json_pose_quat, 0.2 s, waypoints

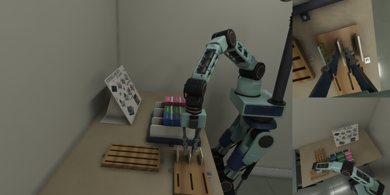R 406 495 48, -1 1 -100, -100 0 1, 19. Base. Camera 514 1277 570, 10 -93 -35, -99 -11 2
{"arm": {"position": [0.406, 0.495, 0.048], "rotation": [0.000, -0.706, 0.708, 0.006], "gripper": 0.019}, "base": [0.000, 0.000, 0.000]}

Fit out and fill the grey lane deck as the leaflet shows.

{"arm": {"position": [0.406, 0.495, 0.036], "rotation": [0.001, -0.702, 0.712, 0.007]}}
